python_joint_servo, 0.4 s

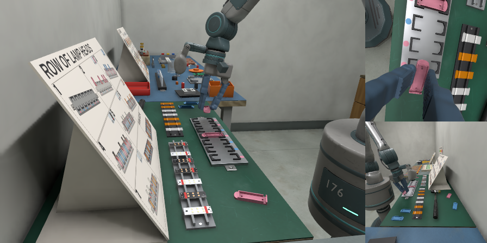R joints 53 25 114 21 38 45, 382 -369 53, 23 7 -97, 89 -41 18, 20. Torso joints 76. Base. Camera 783 357 310, -39 -85 -35, -91 40 2
arm.servo_j([0.917, 0.438, 1.991, 0.369, 0.657, 0.782])
arm.gripper.move(0.020)
torso.move(0.076)
base.move(0.000, 0.000, 0.000)

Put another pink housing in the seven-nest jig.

arm.servo_j([0.794, 0.363, 2.117, 0.190, 0.454, 1.814])
arm.gripper.move(0.018)
